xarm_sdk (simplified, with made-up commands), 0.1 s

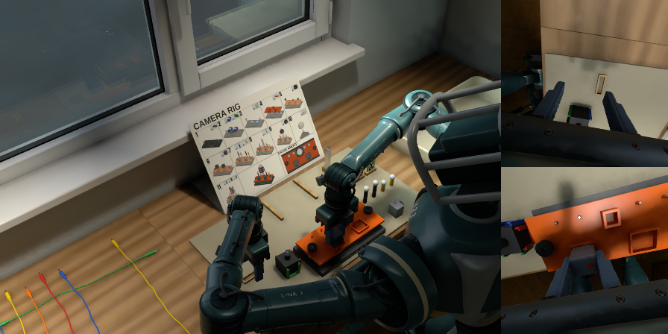R 348 50 95, 0 0 -100, 1 -100 0, 35. L 393 299 116, 0 0 -100, 100 -9 0, 60. Base. Camera -318 773 1188, 62 -43 -65, -61 -79 -5
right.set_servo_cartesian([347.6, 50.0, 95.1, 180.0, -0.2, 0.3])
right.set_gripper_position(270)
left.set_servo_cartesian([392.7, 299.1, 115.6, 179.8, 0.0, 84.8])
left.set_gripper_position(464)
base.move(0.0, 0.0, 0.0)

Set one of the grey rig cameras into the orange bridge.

right.set_servo_cartesian([347.6, 50.0, 90.1, 180.0, -0.2, 0.3])
right.set_gripper_position(193)
left.set_servo_cartesian([392.7, 298.9, 115.5, 179.8, 0.0, 84.8])
base.move(-0.2, 0.2, 0.0)
